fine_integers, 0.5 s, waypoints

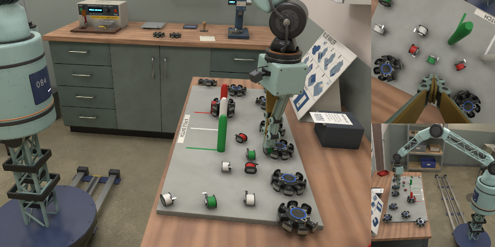R 952 -244 911, -1 0 -100, -32 95 0, 0. Base. Camera 807 -1071 1384, -10 88 -46, 99 12 1
95211,-24360,91104,5107,-30934,17,0,0,0,0

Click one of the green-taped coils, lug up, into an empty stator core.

95546,-23973,89328,5115,-30971,27,0,-3,-7,-9
